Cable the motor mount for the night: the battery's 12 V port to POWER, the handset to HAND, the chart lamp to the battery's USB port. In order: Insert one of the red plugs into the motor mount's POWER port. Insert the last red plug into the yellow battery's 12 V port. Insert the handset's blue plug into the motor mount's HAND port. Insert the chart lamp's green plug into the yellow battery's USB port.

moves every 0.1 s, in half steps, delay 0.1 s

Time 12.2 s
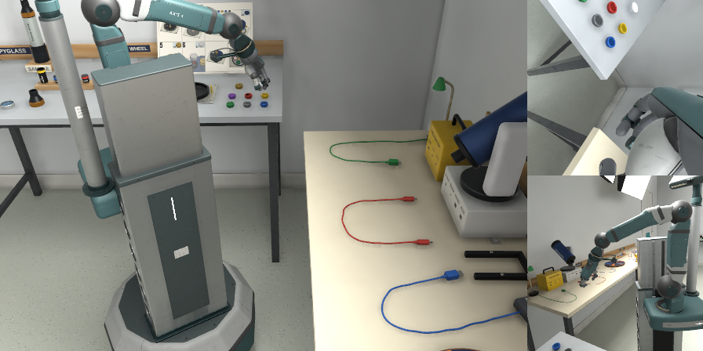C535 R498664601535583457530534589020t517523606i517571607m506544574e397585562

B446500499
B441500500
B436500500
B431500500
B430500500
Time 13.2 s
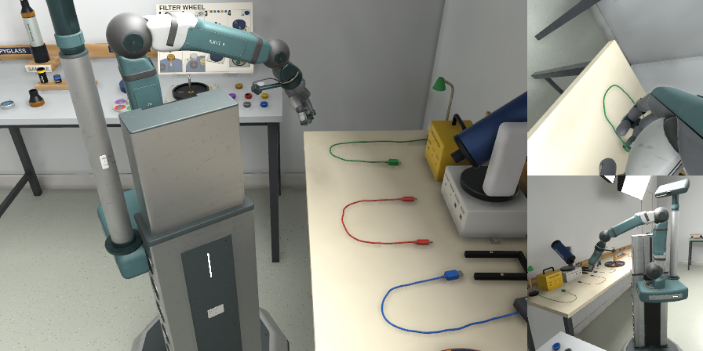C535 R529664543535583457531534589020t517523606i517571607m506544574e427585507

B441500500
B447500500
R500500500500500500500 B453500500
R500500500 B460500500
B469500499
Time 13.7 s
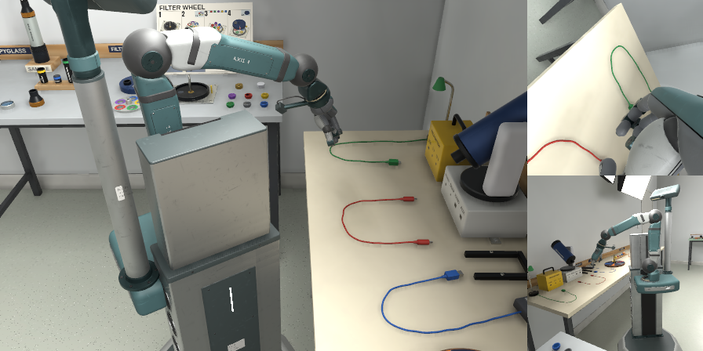C535 R544664516535583457531534589020t517523606i517571607m506544574e441585481

R499500503 B478500500
B487500500
B494500498
B492500490
B483500477
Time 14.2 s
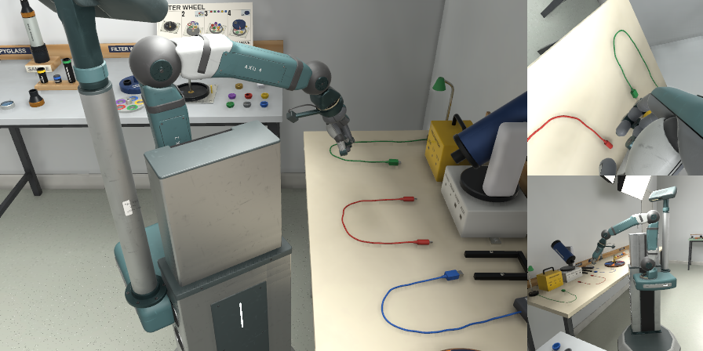C535 R549664507535583457531534589020t517523606i517571607m506544574e446585471

R502500495 B470501462
B460502449
B452503439
B446503432
R501500497500502500500 B442504427
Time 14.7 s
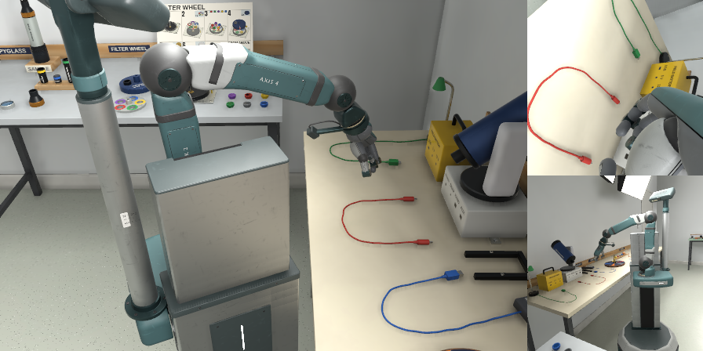C535 R561664478528583452544534583020t517523606i517571607m506544574e454585458

B441504425
B441504426
R498500501500500500500 B444504432
B450503438
B459502448
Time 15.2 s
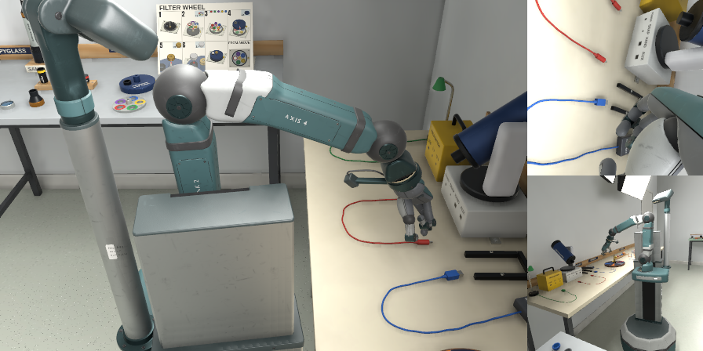C535 R573664416512583446567533567020t517523606i517571607m506544574e465585427

B468502460
B479501473
R500498503 B490501488
hold
R500500503
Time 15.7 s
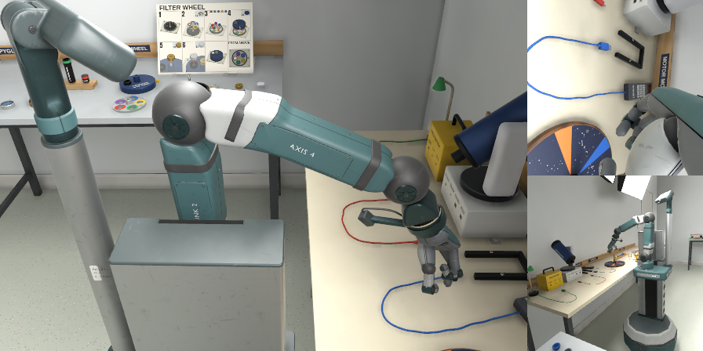C535 R573664394506583445573533559020t517523606i517571607m506544574e467585418

hold
hold
hold
R503508522500494497500 B500500500
R508518546499486492500
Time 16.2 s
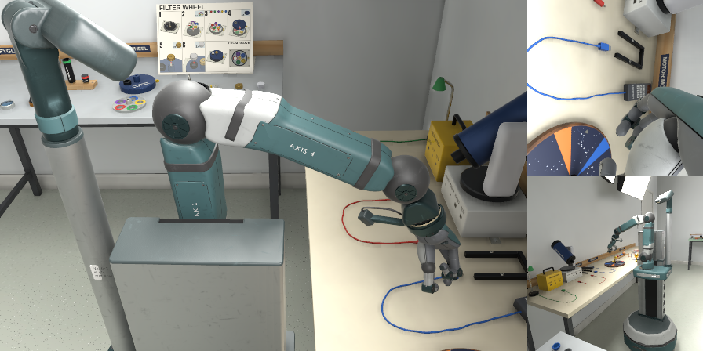C535 R573664394506583445573533559020t517523606i517571607m506544574e467585418

R516530573498478486500
R518540593499472482500
R521544607500470480500
R520546614503470480500
R522546615503470480500
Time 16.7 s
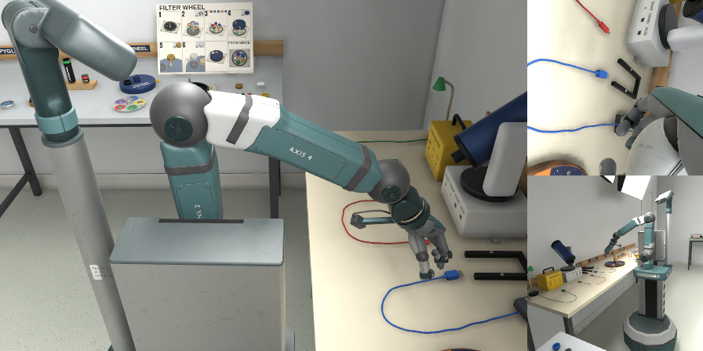C535 R577672413528580447564526573020t517523606i517571607m506544574e466585416

R522546618504470481500
R522546618505472479500
R521548617505472479500
R521548617507474480500
R522546615508476479500
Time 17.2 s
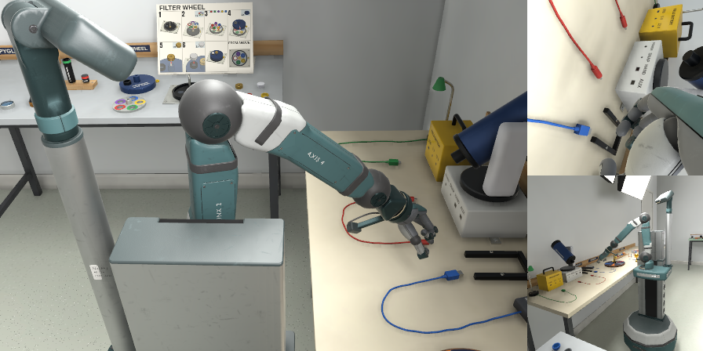C535 R585685445556573462545512589020t517523606i517571607m506544574e483584419

R521544610509478482500
R517540599507480483500
R512530578507484488500
R507520555506490492500
R503510530504494495500
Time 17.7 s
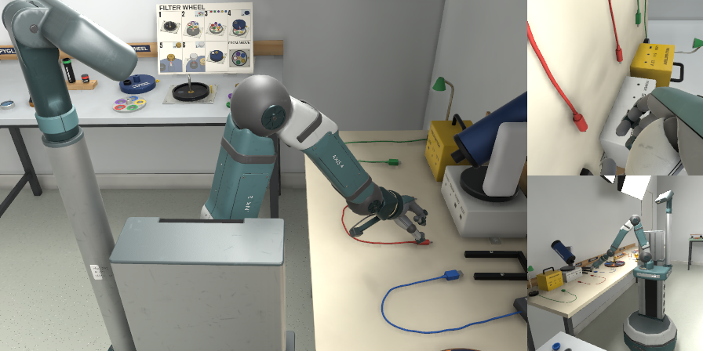C535 R591694469571566476531502595020t517523606i517571607m506544574e498588428

R501504513
hold
hold
R502518504t500499500i500501500
R505538506
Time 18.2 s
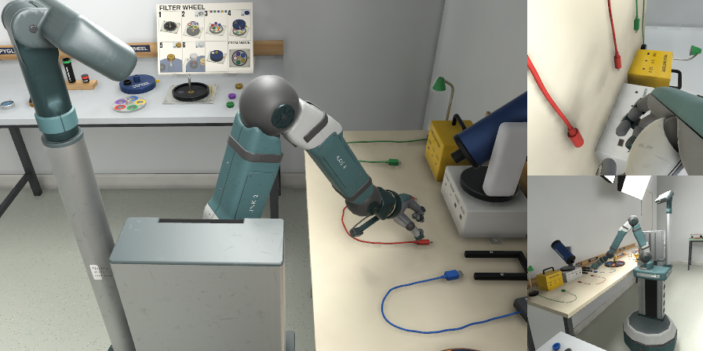C535 R591695471572566478529500596020t517523606i517571607m506544574e501589430

R511552505
R512554504
R509546502
R507532500
R503516500
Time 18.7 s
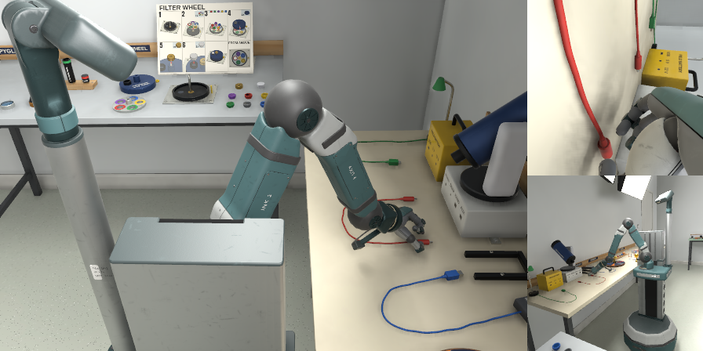C535 R594707472572566478529500596021t517522606i517572608m506544574e510594435

hold
R498502499500500500500t500500501
hold
Rt500504501i500495501
Rt501505500i500495500
hold
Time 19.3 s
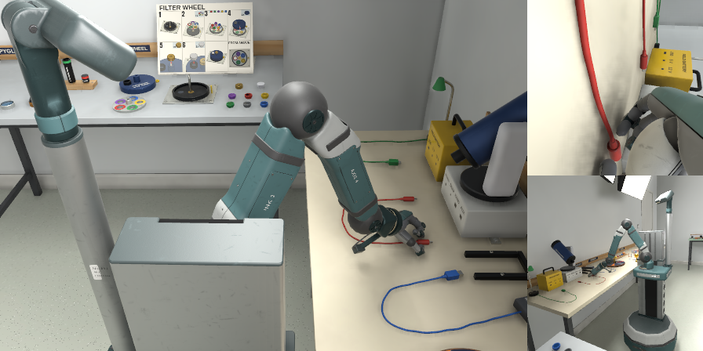C535 R594709472572565478529500596017t516524607i517569608m506544574e512595435

Ri501495500
Ri501495500
Rt501501500
Rt501502500i501495500
Rt500503500i500495500
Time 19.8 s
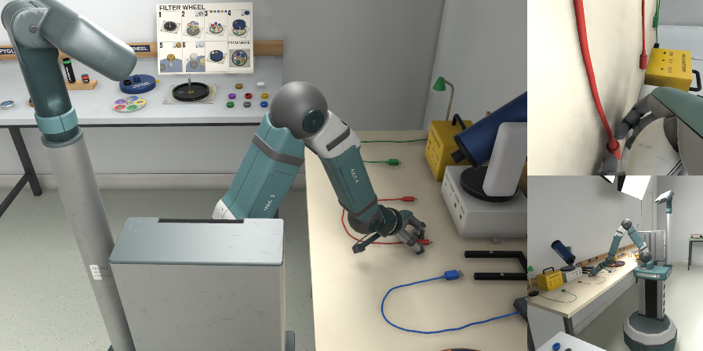C535 R594709472572565478529500596012t517527606i518565608m506544574e512595435

Rt500504500i500495500
Ri500495500
Rt501503500i501495500
Rt501503500i501495500
Rt500502500i500497500
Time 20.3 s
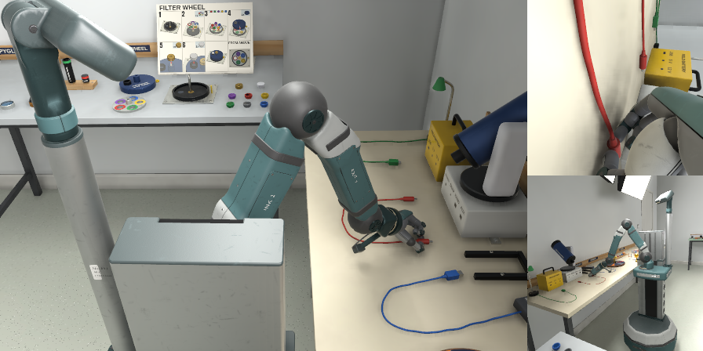C535 R594709472572565478529500596005t517532606i518560608m506544574e512594435

Rt500501499i500497498m500500499
Rt500504498i501494497m500500497
Rt501507496i502492495
R501500498m500500497
R498482499t501507497i502491496m500500497
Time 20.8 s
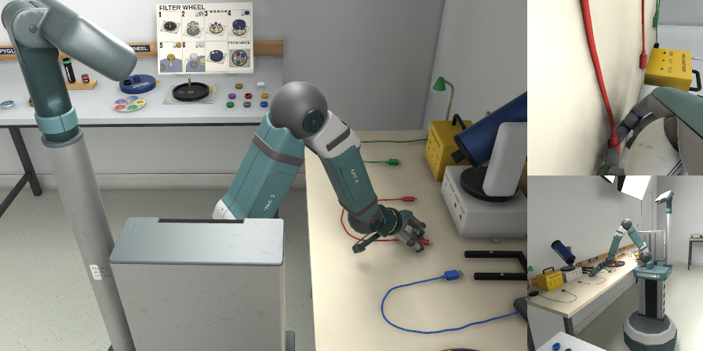C535 R594709472572565478529500596003t518534605i519559607m506544571e512594435

R496462499m500500497
R493450500t500504498i501493497m500500497
R491454498t500502499i500496498m500500497
R494472501m500500497
R497490500500500500500m500500497
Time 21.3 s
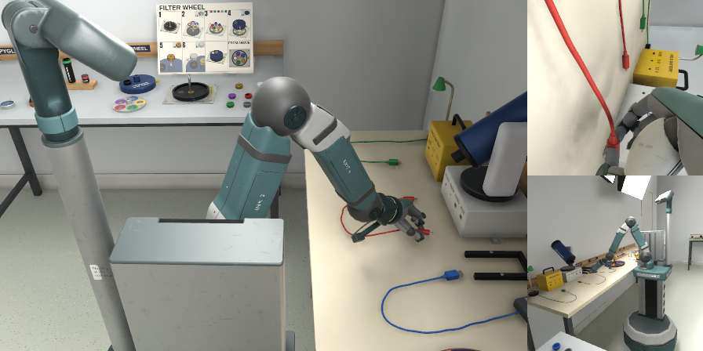C535 R592699472572566478529500596002t518534606i519558608m506544567e503590431

Rm500500497
hold
R502500504
R509500522497496500500
R517500545496492502500
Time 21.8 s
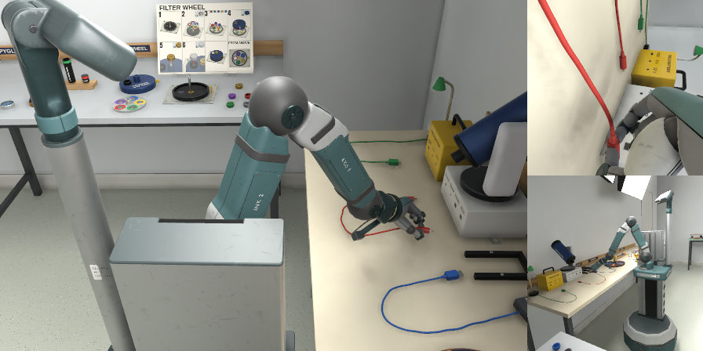C535 R593699473572566478528500596002t518534606i519558608m506544564e503590431

R526500569493488502500
R532500585492484501500
R534500595492482501500
R535500598492484501500i501494497m500501499
R534500599492484501500t500504498
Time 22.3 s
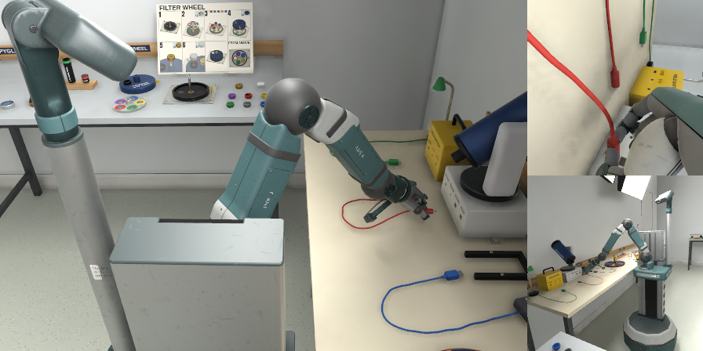C535 R601699493574566483516507598002t518534606i519558608m506544564e509594438

R532500598492484501500t500505498i501493496
R532500595492486501500i501492496
R530500587493488502500t500506497i502491495
R529500561494492501500t500507497i502491495
R528500533496494499500
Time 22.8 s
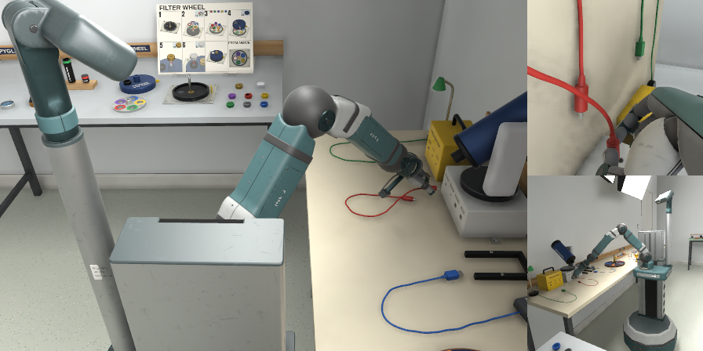C535 R611699518574566487503516599003t518534606i519558608m506545563e519605451

R515498513
Rt500504498i501494496
R499498502500500500500t499502499i500496498
R500500500
hold
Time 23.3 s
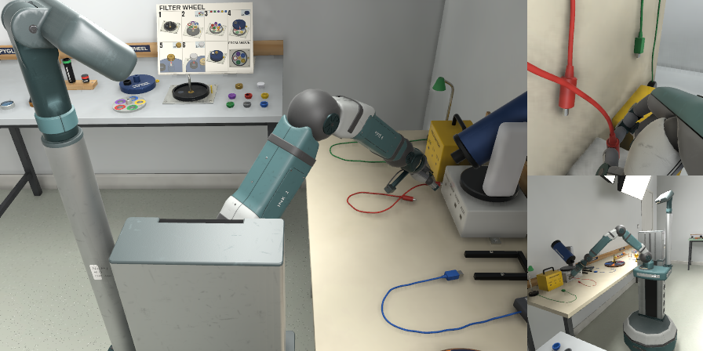C535 R613699519574566487502517598003t518534606i518558608m506545563e520606452

Ri501495497
hold
R501500498
R505500496498502503500
R510500497
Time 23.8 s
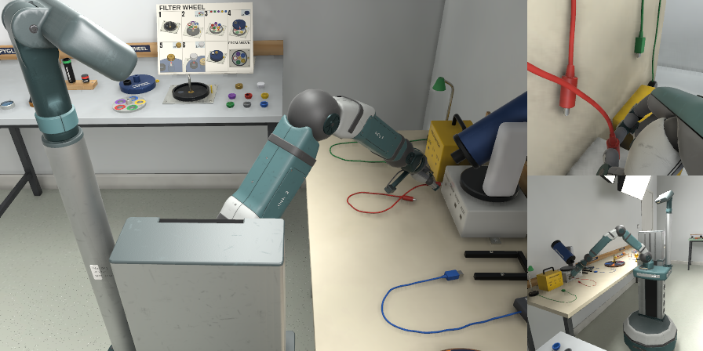C535 R613699519574566487502517598003t518533606i518558608m506545563e520606452

R510500500499502502500
R507502500
R507502500
R507500500
Rm500500501
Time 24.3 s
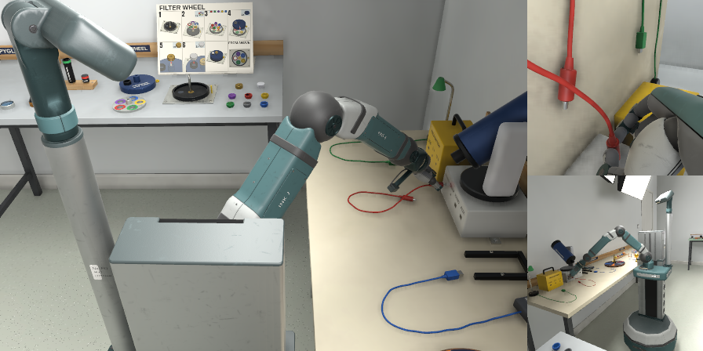C535 R615699519573567486502518598003t518533606i518558608m506545563e522607453

Rt499503498i501494497
Rt499504498i501493496m500501500
Rt500505498m500500499
Rt500508496i502490494
R506500499t501511494i503487492
hold
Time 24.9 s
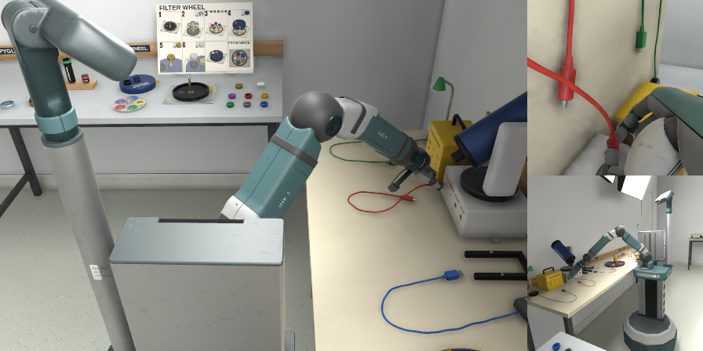C535 R615699519573567486502518598003t518534606i518558608m506545563e522607453

R507500498t500512494
hold
R506500499
hold
hold
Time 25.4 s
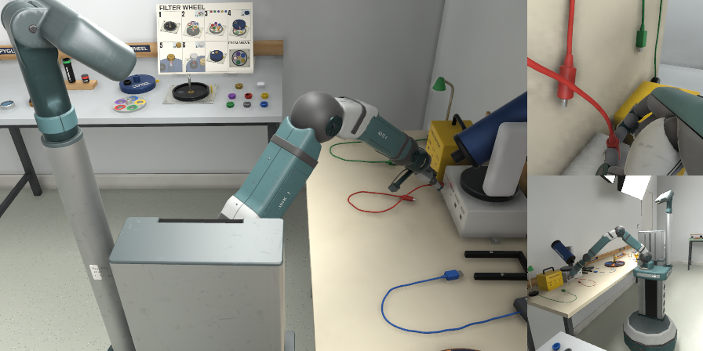C535 R616699519573567486502519598003t518533606i518558608m506545563e522608453

R508500499500502500500t500515492i503485491
R514498498t501518490i504482489
R514498498i504481488
R517498497500502500500
hold
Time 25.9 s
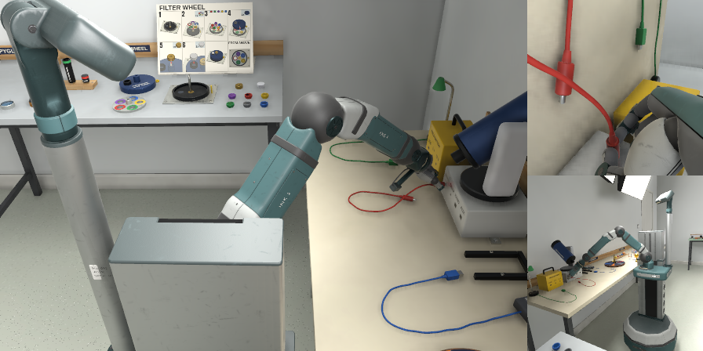C535 R617699519573567485503519598003t519534606i518558608m506545563e522608453

hold
hold
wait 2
R508500496
R512500497t500520488i504480486
R515500496502502501500i505479486
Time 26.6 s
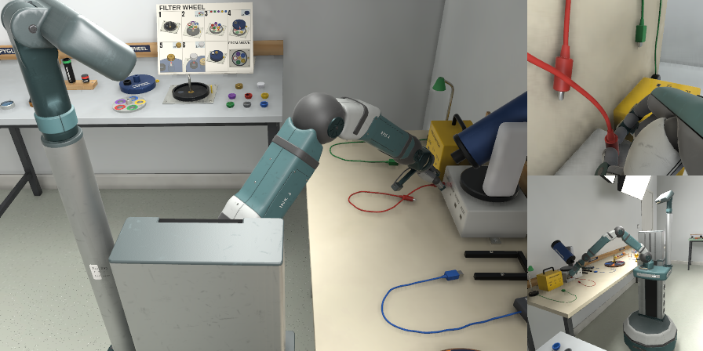C535 R618699519573567485503519598003t519534606i518558608m506545563e523608453

R516500495t500521488
R515502496500502500500i504479486
hold
Rt501521487i505479487
hold
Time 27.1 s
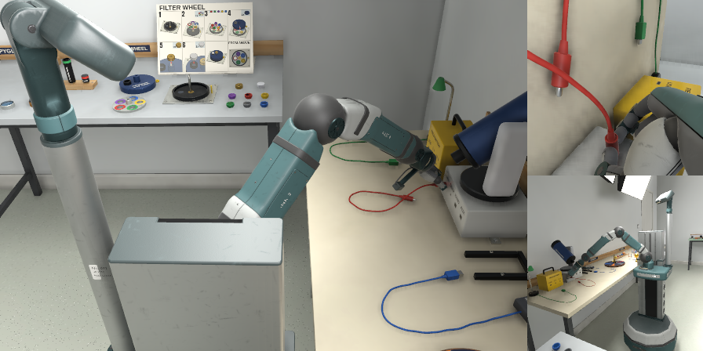C535 R619699519573567484504519598003t520534606i519558608m506545563e523609453

hold
hold
R514502495
R516502495
hold
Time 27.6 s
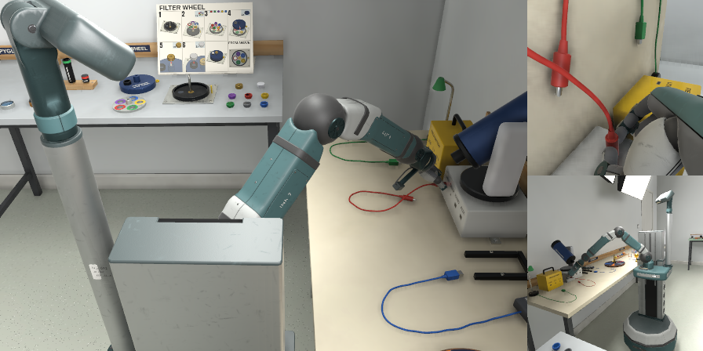C535 R619699519573567484504519598003t520534606i518559608m506545563e523609453

R516502495
hold
hold
R516502495
R516500492
hold
R516500492
R516500492
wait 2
R516500492
R517500490503504500500
R516498489
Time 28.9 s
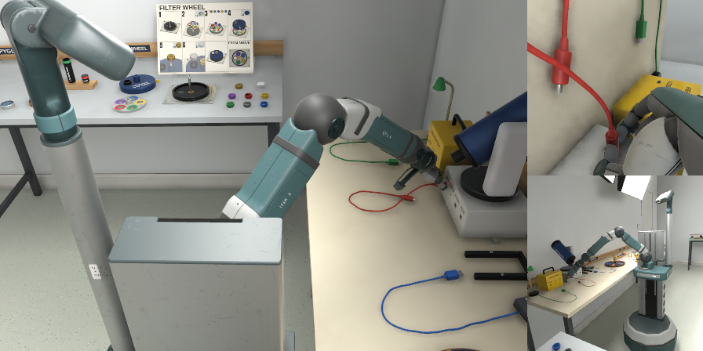C535 R619699519573567484504519598002t521536605i518560608m506545563e524609453

R516498489
R516498489500502500500
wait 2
R518498489
R519498487
R522498487
R522498487
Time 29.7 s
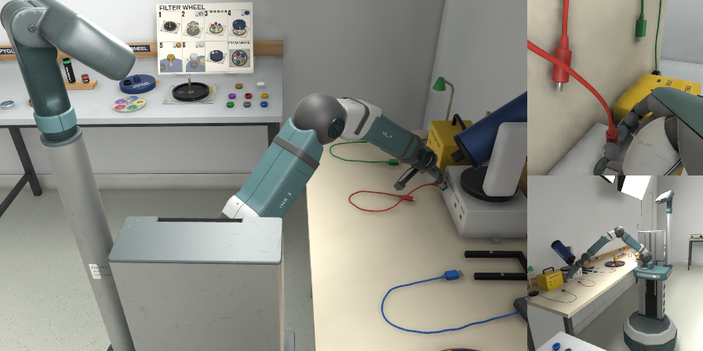C535 R619698518573567484504519598001t522537605i518562609m506545563e524609453

R519498487502504501500
hold
hold
R509500494501500498500t499513492i504480489
R501500498t499505498i501493497
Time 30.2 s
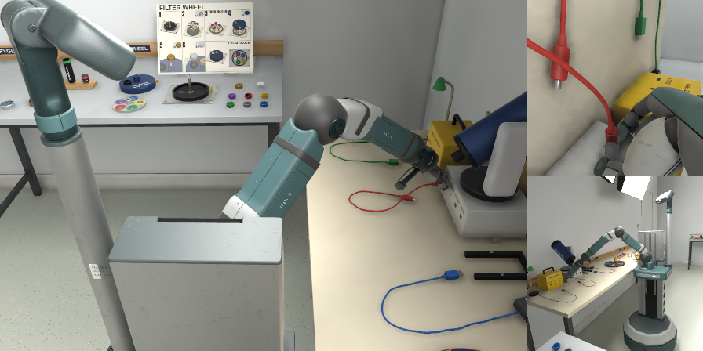C535 R620698518572567483505519598001t522538605i518562609m506545563e524609453

R500502497t500499500i500501500
Rt500497501i499503500
R501502498t500494501i499505500
R499502502499500502500t498490501i499506499m500499505
R498502503497500508500t497492501m500499506
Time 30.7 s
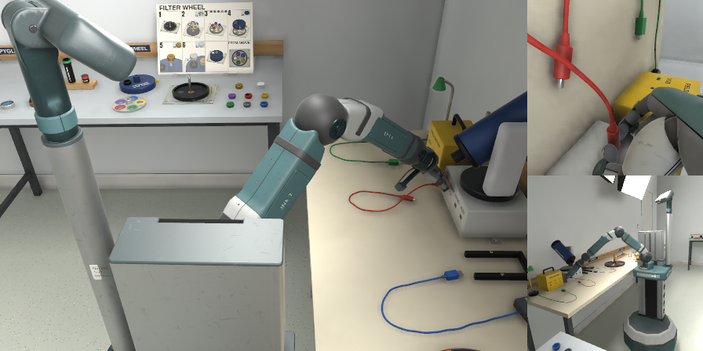C535 R620698518572567484504519598008t521533606i517567609m506544563e524609453

R496504505494502515500t497494501i500502499m500500506
R495504506491502519500t497497501i500499500m500500506
R495504506491502518500m500500506
R496504505493504517500
R498504503492504514500
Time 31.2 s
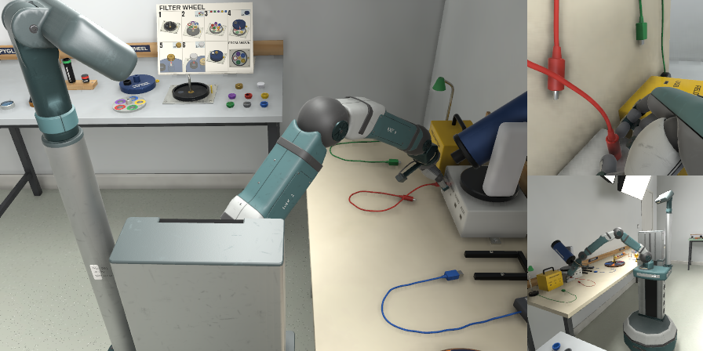C535 R618700519561576477503526596015t517526607i517568608m506544573e525612455

R500502500496502509500m500500501
hold
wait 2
Rt501505500i501494500
hold
hold
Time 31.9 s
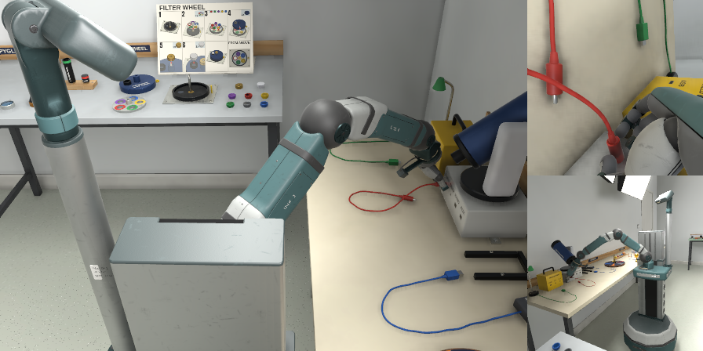C535 R618700519558577475503528596014t517527607i517567608m506544574e526613456

Rt500502500i501494500
Rt499497500i500494500
hold
Ri500494499
Ri501494499
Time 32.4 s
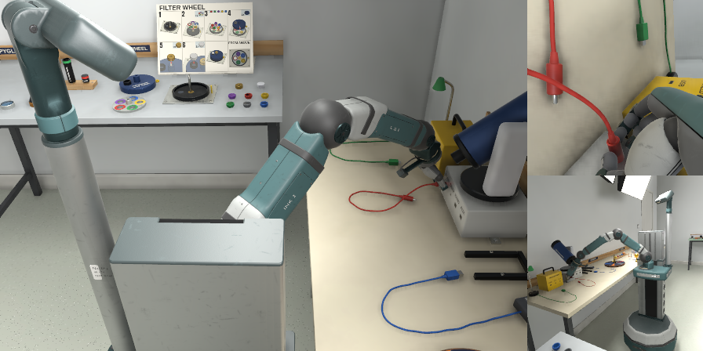C535 R618700519558577475503528596008t517528607i518558608m506544574e526613456

Rt500501499i500499499
Rt501505498i501496497m500500499
Rt501511496i502491494m500500497
Rt501516493i503485490
Rt501515493i503485490m500500497
Rt502516492i504483489m500500497
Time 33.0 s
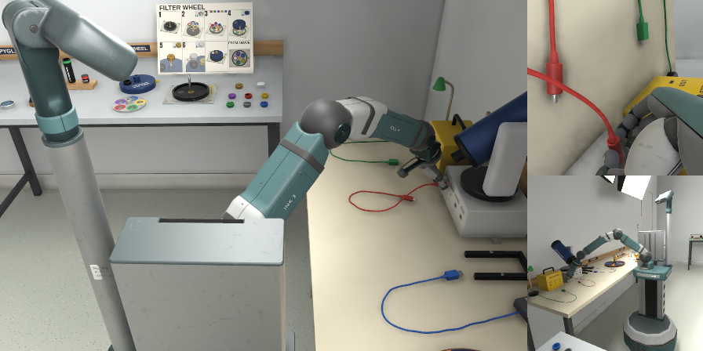C535 R618700519558577475503528596002t518532606i519555608m506544572e526613456

Rm500500497
Ri504482489m500500497
Ri504482488m500500497
hold
Rm500500497
Rt501516491i504481487m500500497
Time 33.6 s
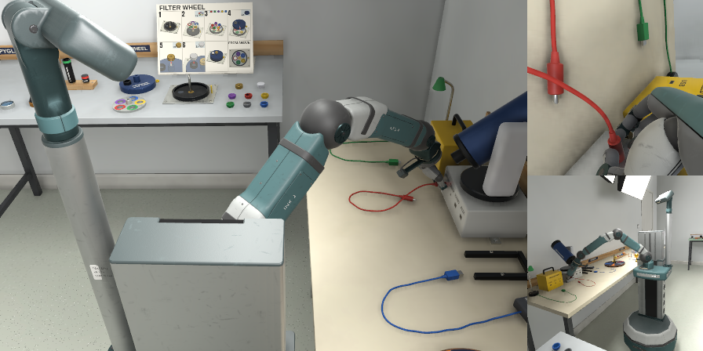C535 R618700519558577475503528596001t518534606i519555608m506544566e526613456

R504498498
R507498498500502500500
R511496495m500501499
hold
R510496497
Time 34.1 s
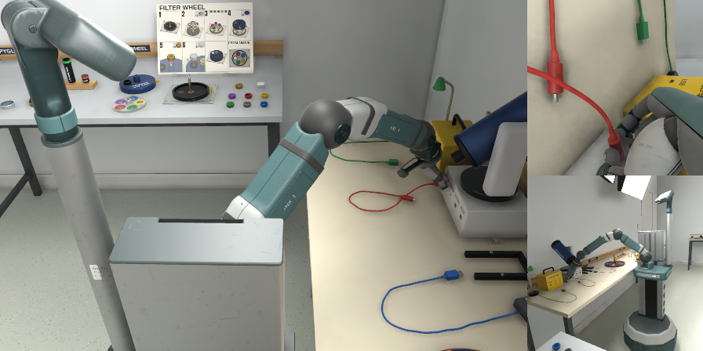C535 R618700519558578475504529596001t518534606i519555608m506544563e527613456

hold
R510496497
hold
Ri504481486
R510494497
R509494494i504480486
R509492494t502516491
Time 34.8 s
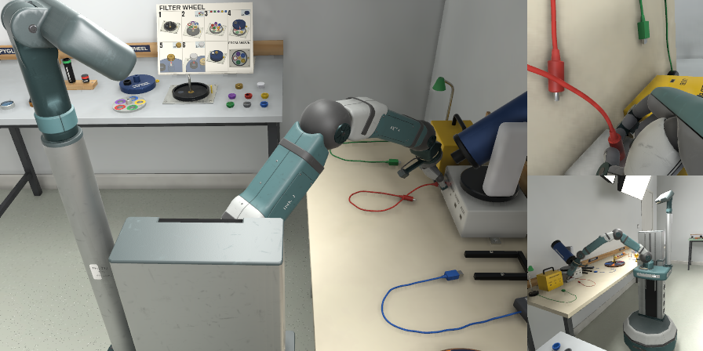C535 R618701518558577474503529596001t518535605i519556608m506545563e527613455

hold
hold
R511490496t501517491i504479486
R512490494502502501500i504478485
R513490492
R515490493
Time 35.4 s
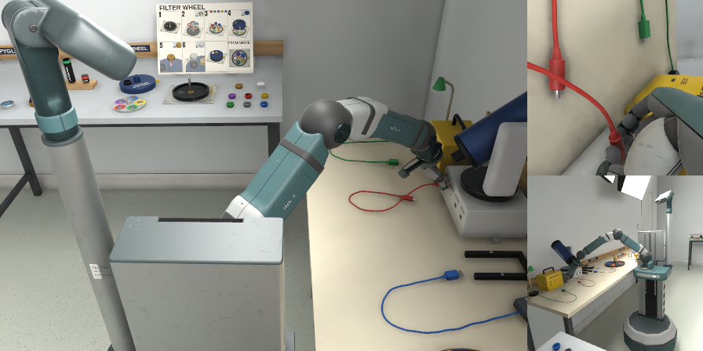C535 R619700518558577474504530595000t519536604i519557608m506545563e527613455

R515490493503502500500t501516491
hold
R512488494
Rt501513494
R509484504t501511496i504478483m500500499
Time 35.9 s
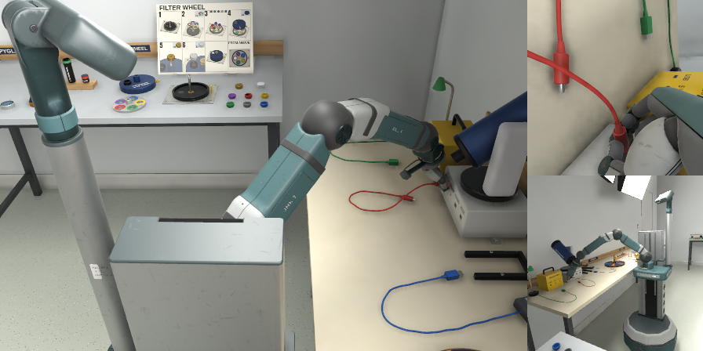C535 R620701516557577473504530595000t519543599i520553609m506545563e527613455

R509484504t501511497
R505490504t500507499i503484487m500500501
R500496503t499496504i500499495m500500502
R500498503t499489506i499513499m500497508
R500498503t499484506i498516498m500499509
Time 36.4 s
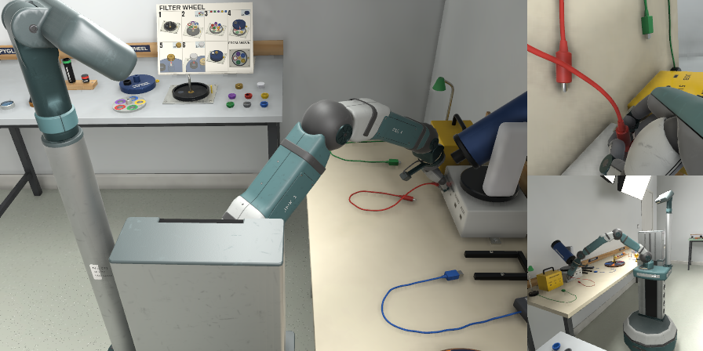C535 R620702516558577474504529596000t518541601i519553608m506545564e527613455

Rt499488503i498517499m500500510
R500498503t499492502i498511499m500501507
R495498504i499503500m500501506
R490498507500498500500t500499501i500498501
R488498509
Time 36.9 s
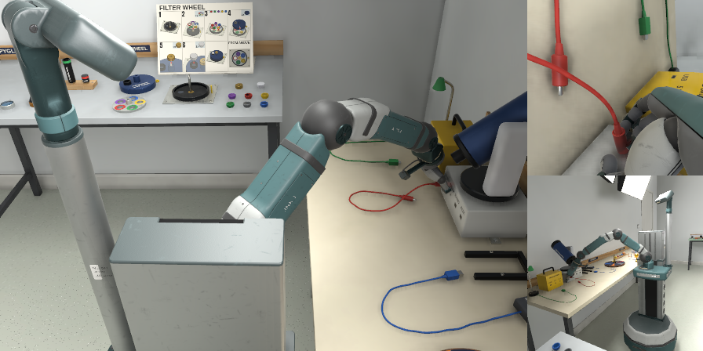C535 R619701517558578474505528596016t517526606i517571607m506543575e527613455

R490498507m500500499
R492498504
R496500502500500500500m500500498
R499500502m500500498
hold
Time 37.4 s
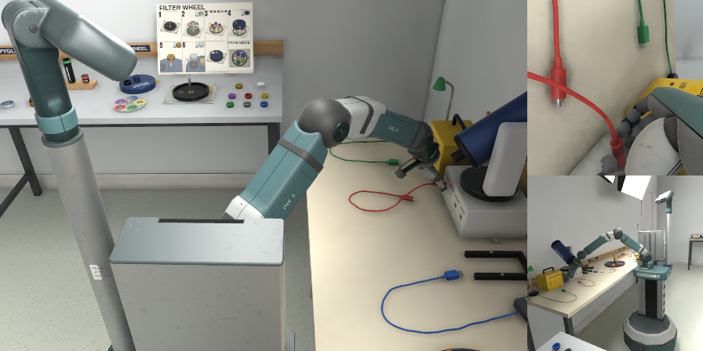C535 R617701519558578475503528596015t517526607i517568608m506544576e526612455

Rt500503500i500496500
Rt500504500i500495500
Rt500504500i500495500
Ri501495500
Rt500502500i501495500
Ri501495500
